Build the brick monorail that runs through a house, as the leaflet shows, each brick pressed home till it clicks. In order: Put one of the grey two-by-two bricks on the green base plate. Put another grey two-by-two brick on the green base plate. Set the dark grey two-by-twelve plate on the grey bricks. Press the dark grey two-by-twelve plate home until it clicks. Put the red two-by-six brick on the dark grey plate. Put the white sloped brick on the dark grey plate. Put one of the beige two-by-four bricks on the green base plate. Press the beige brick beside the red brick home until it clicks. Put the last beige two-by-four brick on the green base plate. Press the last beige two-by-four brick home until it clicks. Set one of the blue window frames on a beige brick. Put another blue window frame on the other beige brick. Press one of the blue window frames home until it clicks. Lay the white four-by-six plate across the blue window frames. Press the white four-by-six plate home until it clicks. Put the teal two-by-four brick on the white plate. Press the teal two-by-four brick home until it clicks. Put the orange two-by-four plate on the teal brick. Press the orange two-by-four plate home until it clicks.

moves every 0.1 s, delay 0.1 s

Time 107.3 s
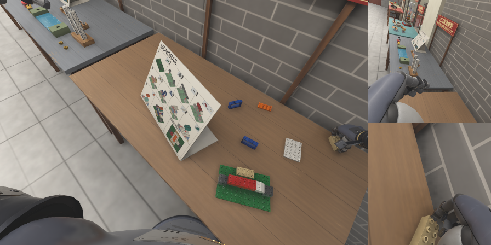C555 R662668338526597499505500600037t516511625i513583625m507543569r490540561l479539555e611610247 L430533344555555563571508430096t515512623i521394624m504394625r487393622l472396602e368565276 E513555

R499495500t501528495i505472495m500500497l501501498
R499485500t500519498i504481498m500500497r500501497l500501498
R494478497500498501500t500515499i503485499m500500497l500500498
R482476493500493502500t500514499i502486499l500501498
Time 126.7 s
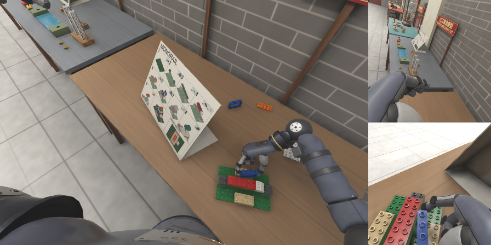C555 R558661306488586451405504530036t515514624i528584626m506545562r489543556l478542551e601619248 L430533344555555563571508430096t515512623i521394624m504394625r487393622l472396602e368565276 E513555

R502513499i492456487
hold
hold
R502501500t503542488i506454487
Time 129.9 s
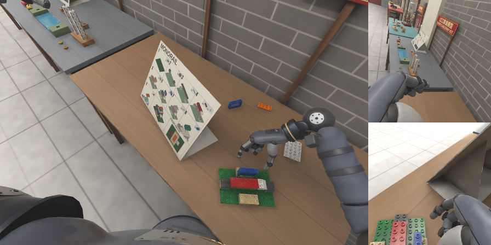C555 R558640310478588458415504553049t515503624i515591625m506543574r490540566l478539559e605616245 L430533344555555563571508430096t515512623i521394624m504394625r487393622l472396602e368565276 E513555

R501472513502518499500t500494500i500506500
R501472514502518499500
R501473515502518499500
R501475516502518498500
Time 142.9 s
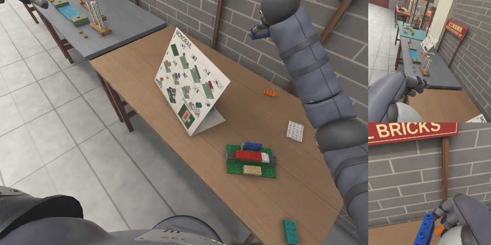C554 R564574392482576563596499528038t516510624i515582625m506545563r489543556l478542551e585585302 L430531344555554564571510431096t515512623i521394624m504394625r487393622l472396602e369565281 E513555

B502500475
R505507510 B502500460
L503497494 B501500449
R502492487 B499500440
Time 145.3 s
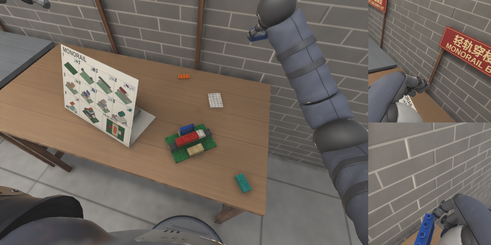C555 R561580390482577562596500528038t515510624i515582625m506545563r489543556l478542551e582587296 L430533344555555563571508430096t515512623i521394624m504394625r487393622l472396602e368565276 E513555

R473532485501498500500
R471538481501497501500
R472540479502497501500e497528483
R474541478502496501500e499527481
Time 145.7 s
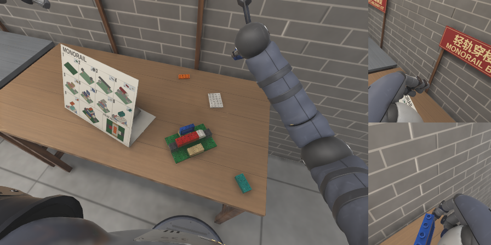C555 R548596382479575563595500532038t515510624i515582625m506545563r489543556l478542551e580599290 L430533344555556563571508430096t515512623i521394624m504394625r487393622l472396602e368565276 E513555

R476542477501496501500e499527479
R478542475501497500500e498526478
R478540473501497500500e498524477
R478539471e497523477
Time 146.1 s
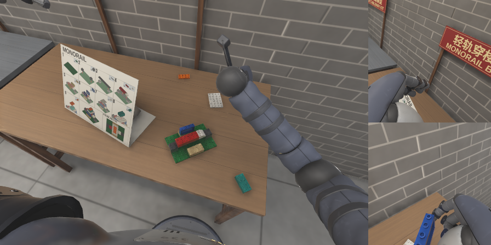C555 R538614371475574563593500537038t515510624i515582625m506545563r489543556l478542551e579611280 L430533344555556563571508430096t515512623i521394624m504394625r487393622l472396602e368565275 E513555

R478538469e495521477
R477536468e493520478
R477534466499500500500e491518479
R476532464498501500500e489517480
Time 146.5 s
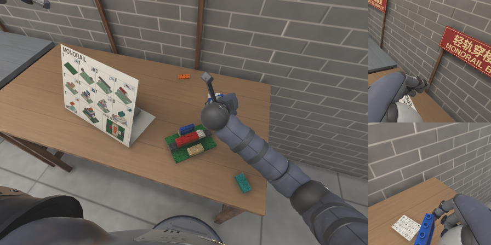C555 R528631357475574563593500537038t515510624i515582625m506545563r489543556l478542551e576619270 L430533344555556563571508430096t515512623i521394624m504394625r487393622l472396602e368565276 E513555

R475529464e486516481
R474527463498502499500e484515481
R474527462498502499500e482513482
R475527465498502499500e482512482
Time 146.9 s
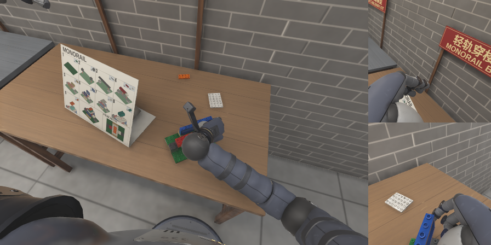C555 R516643341477576561594500534038t515510624i515582625m506545563r489543556l478542551e570626262 L430533344555555563571508430096t515512623i521394624m504394625r487393622l472396602e368565276 E513555

R477527469498502499500e482511483
R484525479498502500500e487507487
R492521489e494504492
R497512496
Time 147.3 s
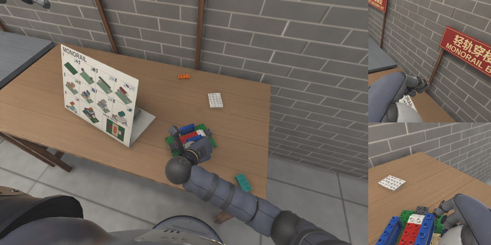C555 R509654331480577560595500532038t515510624i515582625m506545563r489543556l478542551e564629256 L430533344555555563571508430096t515512623i521394624m504394625r487393622l472396602e368565276 E513555

hold
hold
hold
R505500500500498500500
R510502500499495500500
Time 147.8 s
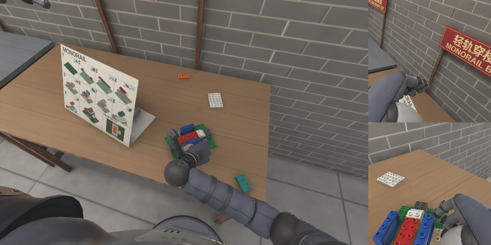C555 R509655331479577560595500532038t515510624i515582625m506545563r489543556l478542551e565630255 L430533344555555563571508430096t515512623i521394624m504394625r487393622l472396602e368565276 E513555

R508506502499494500500
R504509504500495500500
R501507503500497500500
Rt502528496
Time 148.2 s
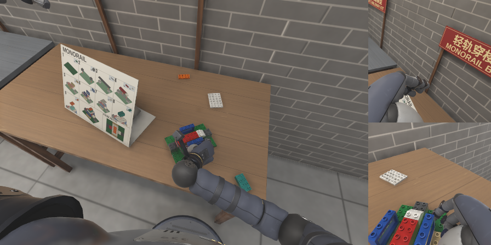C555 R511658332475578558592501539038t515510624i515582625m506545563r489543556l478542551e569629254 L430533344555556563571508430096t515512623i521394624m504394625r487393622l472396602e367565276 E513555

R500500500
hold
hold
Rt503530495i503472495
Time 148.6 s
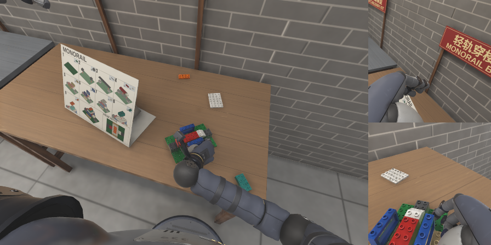C555 R512658332474578558592501540039t515510625i515582625m506545563r489543556l478542551e570629254 L430533344555555563571508430096t515512623i521394624m504394625r487393622l472396602e368565276 E513555

Rt503532494i503470494
R500502499t503533493i503469493
R500504499499500500500t503534493i503468493
R500504500
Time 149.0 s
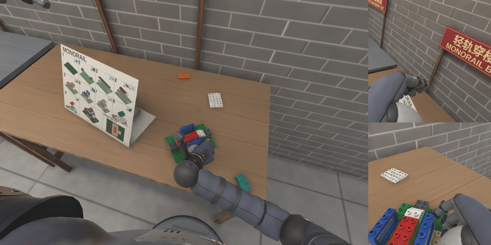C555 R512659332474578557592501540038t515510624i515582625m506545563r489543556l478542551e570629254 L430533344555555563571508430096t515512623i521394624m504394625r487393622l472396602e368565276 E513555

R500503500t503533494
R500502500t502532494i502469493
R500502500t502531494i502470494
Rt502530495i503471495
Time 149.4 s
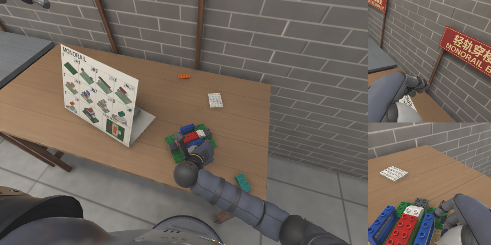C555 R511660332474578557592501540038t516510625i514582625m506545563r489543556l478542551e569629254 L430533344555555563571508430096t515512623i521394624m504394625r487393622l472396602e368565276 E513555

R500501500t502528495i504473495
Ri503474495
R500501500t501528495i502473495
Rt501529495i502471494
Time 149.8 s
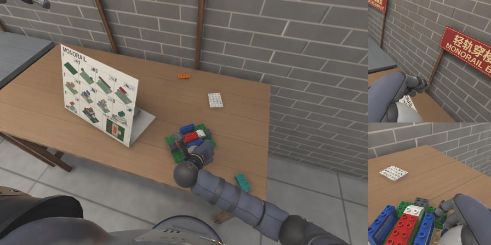C555 R511660332474578557592501540038t516510625i515583625m506545563r489543556l478542551e569629254 L430533344555556563571508430096t515512623i521394624m504394625r487393622l472396602e368565276 E513555

R501501499t502535493i503466492
R500502499t503542489i505459488
R500503500t503544488i505458487
R500505500i505457487
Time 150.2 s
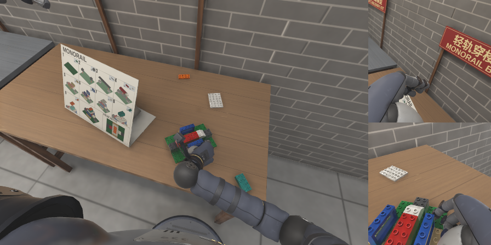C555 R511661332474578557592501540038t516511625i516582625m506545563r489543556l478542551e569630254 L430533344555555563571508430096t515512623i521394624m504394625r487393622l472396602e368565276 E513555

R500507500
R501509499
R501509500
R501510500
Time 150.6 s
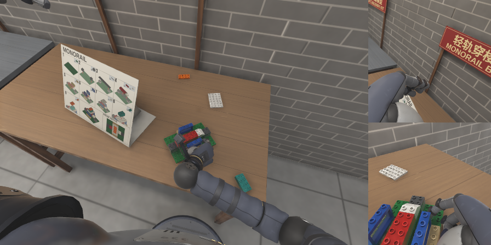C555 R511662332474577558592501540038t518511625i525582626m506545563r489543556l478542551e569630253 L430533344555555563571508430096t515512623i521394624m504394625r487393622l472396602e368565276 E513555

R501511500
Rt501543487i495456485
Ri494458486
R501506500e502499503
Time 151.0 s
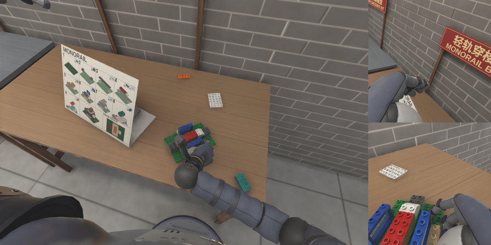C555 R511662333473577558592501540037t518512624i516583625m506545563r489543556l478542551e569630253 L430533344555555563571508430096t515512623i521394624m504394625r487393622l472396602e368565276 E513555

R502504498
R501504498498501500500
hold
hold
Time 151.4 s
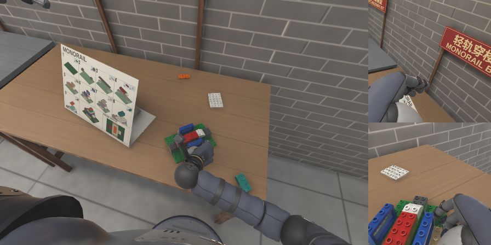C555 R511662332474577558591501541037t517512624i515583625m506545563r489543556l478542551e570629254 L430533344555555563571508430096t515512623i521394624m504394625r487393622l472396602e368565276 E513555

hold
R501501499
R501499499t501533493i503466493
Rt500512499i501488499
R500499500t501500500i500501500
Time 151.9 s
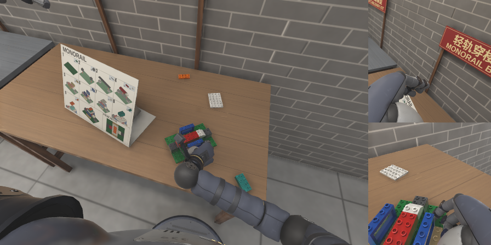C555 R512661332474578557591501540038t516511624i515583625m506545563r489543556l478542551e570629254 L430533344555556563571508430096t515512623i521394624m504394625r487393622l472396602e368565276 E513555

Rt501498500i500502500
Rt501497500i500503500
Rt501497500i500504500
Rt500491499i500509500m500499505r500498504l501498503
Rt499494500i500506500m500498507r500499503l501497504
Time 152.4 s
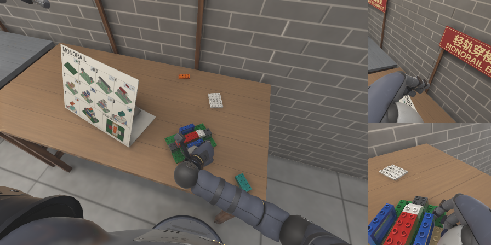C555 R512661332474578557592501540044t517507624i515588625m506545563r489543556l478542551e570629254 L430533344555555563571508430096t515512623i521394624m504394625r487393622l472396602e368565276 E513555

Rt498497500i500501500m500499509r500498507l500499504
Rm500500506r500500504l500499502
R500499500t499502500m500501504l500500502
R500493500i500499500r500500502
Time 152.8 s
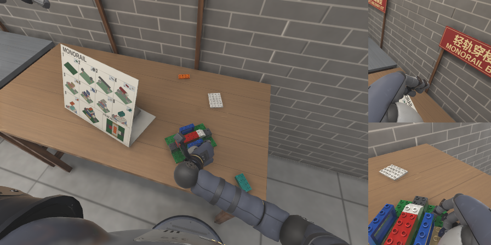C555 R511661332474578557592502540050t515502624i515591625m506543572r490541562l478540555e570629254 L430533344555555563571508430096t515512623i521394624m504394625r487393622l472396602e368565276 E513555

R500486500r500500502l501500502
R500480504499500499500m500500501r500500502
R499477509498500498500r500500502l501500502e496494515
R498479517493500495500l500500502
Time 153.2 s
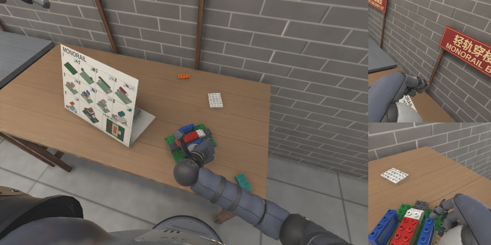C555 R511654333475579556592501540049t515503624i515591625m506544574r490541564l479539557e569628257 L430533344555555563571508430096t515512623i521394624m504394625r487393622l472396602e368565276 E513555

R496483524488499491500r500499501
R495488525485499489500
R495491525485499489500e479479538
R496493525485499489500e484471543
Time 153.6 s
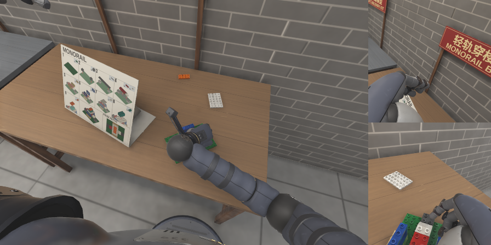C555 R510648342485590540591497541049t515503624i515591625m506544574r490540566l478539559e559621272 L430533344555556563571508430096t515512623i521394624m504394625r487393622l472396602e368565275 E513555

R496495525486499490500e484466542
R497499523488500492500e485469533
R497503520491500494500e486476524
R498502511e492487513
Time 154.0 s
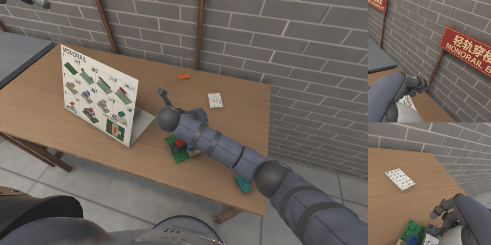C555 R509648352498598522590492543049t515503624i515591625m506544574r490540566l478539559e553608287 L430533344555556563571508430096t515512623i521394624m504394625r487393622l472396602e368565275 E513555

R500500503499500499500
hold
hold
hold
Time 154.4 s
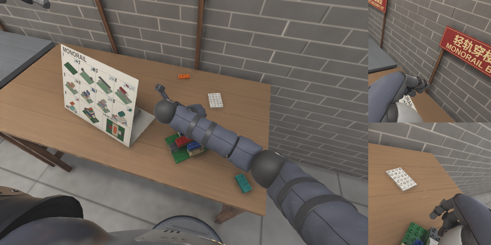C555 R509648354500598519590491543049t515503624i515591625m506544574r490540566l478539559e552607288 L430533344555555563571508430096t515512623i521394624m504394625r487393622l472396602e368565276 E513555

hold
R500504500
R501507500e501499501
R501508500500501500500e502496503
